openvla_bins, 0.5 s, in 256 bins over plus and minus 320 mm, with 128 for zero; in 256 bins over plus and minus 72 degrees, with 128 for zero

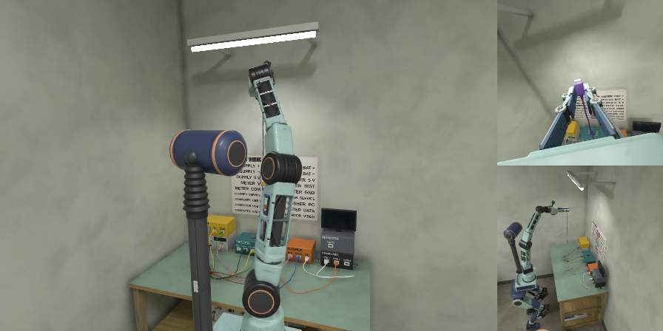R 61 -288 1304, 8 4 100, 100 -2 -8, 19. Base. Camera 1510, -3 -99 -15

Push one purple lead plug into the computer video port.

128 128 128 128 128 128 0 128 128 128
